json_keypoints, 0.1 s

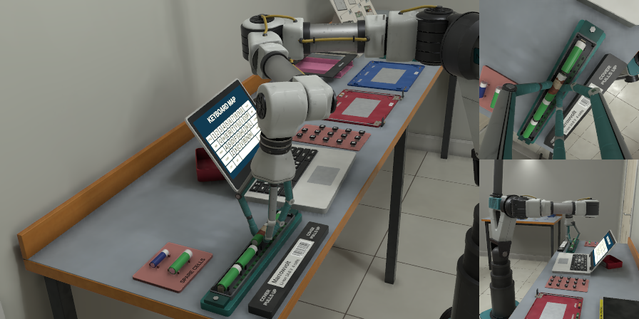R 542 -125 36, 8 -10 -99, -59 80 -12, 7, tips 0 -21 198, 3 3 198, -3 3 198. Base. Camera 1004 758 697, -38 -81 -44, -89 45 -5
{"arm": {"points": [532.7, -113.0, 155.6, 549.6, -135.6, 38.2, 533.8, -114.0, 34.8], "thumb": [0.0, -21.3, 197.6], "index": [3.1, 2.7, 198.1], "middle": [-3.4, 2.6, 198.5]}, "base": [0.0, 0.0, 0.000]}

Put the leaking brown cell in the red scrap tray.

{"arm": {"points": [532.4, -113.5, 162.4, 562.1, -153.4, 47.6, 520.7, -97.1, 38.9], "thumb": [0.0, 11.8, 185.0], "index": [-35.6, -20.5, 172.4], "middle": [36.0, -21.2, 172.7]}, "base": [0.0, -0.1, 0.000]}
